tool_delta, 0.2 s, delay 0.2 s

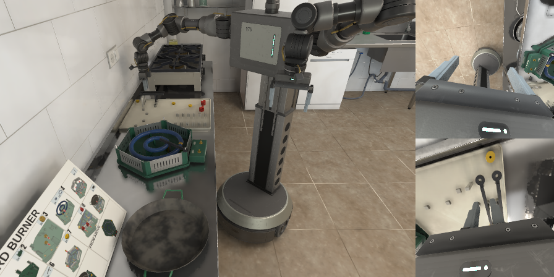R -428 659 1657, 0 100 0, 1 0 100, 24. L 285 406 837, 0 100 0, -94 0 35, 110. Base. Camera 790, -1 54 84, 100 1 0

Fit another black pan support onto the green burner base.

R502500543500500500500 L500500500 B500500500
